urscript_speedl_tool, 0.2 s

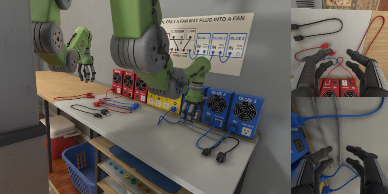R 251 292 761, 0 100 0, -77 0 -63, 34, tips 19 -25 147, 18 25 146, -18 25 147, -18 -25 146. L -339 188 1006, 5 100 7, -76 0 65, 34, tips 18 25 147, 18 -25 147, -18 -25 147, -18 25 147. Base. Camera 344, 2 26 97, 100 -9 0

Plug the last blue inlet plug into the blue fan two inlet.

speedl(in_tool([-0.007, 0.002, 0.102, 0.00, 0.00, 0.00]), a=5) # right
rq_move(186) # right
set_thumb([0.000, 0.000, 0.000]) # right
set_index([0.000, 0.000, 0.000]) # right
set_middle([0.000, 0.000, 0.000]) # right
set_ring([0.000, 0.000, 0.000]) # right
speedl(in_tool([0.000, 0.000, 0.000, 0.00, 0.00, 0.00]), a=5) # left
rq_move(187) # left
set_thumb([0.000, 0.000, 0.000]) # left
set_index([0.000, 0.000, 0.000]) # left
set_middle([0.000, 0.000, 0.000]) # left
set_ring([0.000, 0.000, 0.000]) # left
set_base([0.000, 0.000, 0.00])
